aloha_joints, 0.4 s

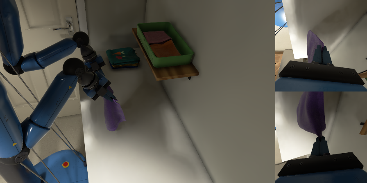R joints -37 -11 138 -16 -96 99, 401 -50 1121, 56 8 -82, 76 35 55, 5. L joints -1 -17 132 19 -92 -81, 395 138 1055, 36 -33 -87, 93 13 34, 7. Torso joints 842. Base. Camera 304 -658 1759, 24 68 -70, 96 -27 7
[-0.012, -0.295, 2.305, 0.336, -1.609, -1.409, 0.08, -0.649, -0.185, 2.407, -0.284, -1.677, 1.731, 0.05, 0.842, 0.000, 0.000, 0.000]

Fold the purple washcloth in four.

[-0.205, -0.287, 2.397, 0.066, -1.681, -1.314, 0.07, -0.629, -0.196, 2.359, -0.276, -1.726, 1.941, 0.00, 0.842, 0.000, 0.000, 0.000]
